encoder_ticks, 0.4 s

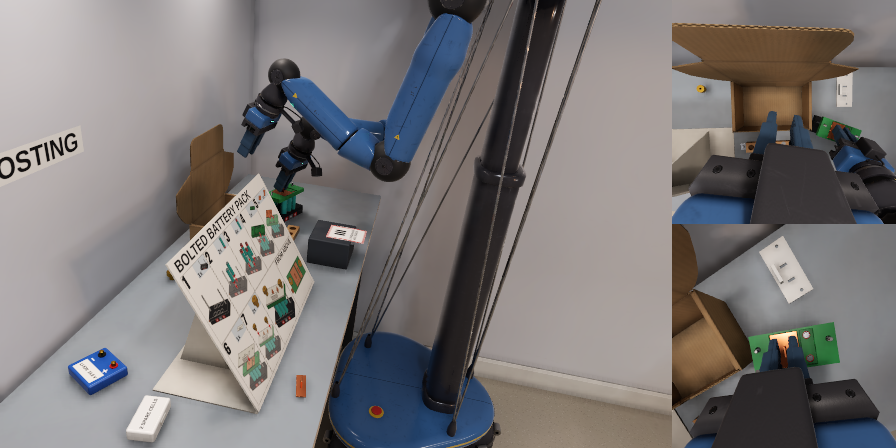R joints -33 3 94 -20 -82 54, 485 -43 107, 39 -15 -91, -35 -94 0, 14. L joints -11 7 118 0 -99 0, 534 130 263, 43 -8 -90, -18 -98 0, 22. Torso joints 804. Base. Camera 119 1269 652, 13 -89 -44, -98 -19 10
1673,2086,3113,1820,1115,2659,14,1926,2131,3385,2048,921,2049,22,804,0,0,2048

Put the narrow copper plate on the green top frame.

1672,2086,3158,1822,1073,2644,14,2038,2082,3535,2044,865,2082,22,804,0,0,2048
